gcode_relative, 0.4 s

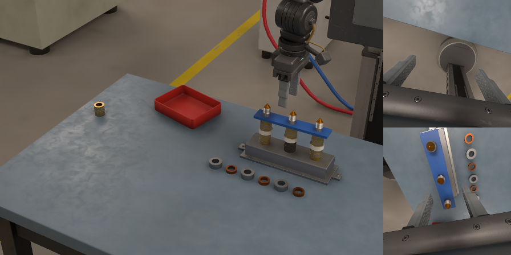R 557 -141 1055, 1 -1 -100, 100 -5 1, 55. L 346 215 1117, 0 0 -100, 0 -100 0, 110. Base. Camera 1846 272 1851, -74 -39 -55, -46 89 -1

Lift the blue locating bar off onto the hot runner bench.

T1 G91 G1 X-9.1 Y10.6 Z-56.3
